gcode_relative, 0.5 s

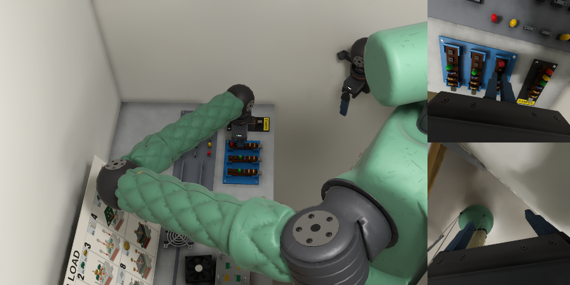R 424 -465 978, 1 1 -100, 1 -100 -1, 110. L 633 -157 893, 0 0 -100, 62 -78 0, 9. Base. Camera -105 630 2359, 44 -40 -80, -73 -68 -6

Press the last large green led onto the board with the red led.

T2 G91 G1 X0.0 Y0.8 Z-6.6 A0.0 B0.0 C0.0 S6.0
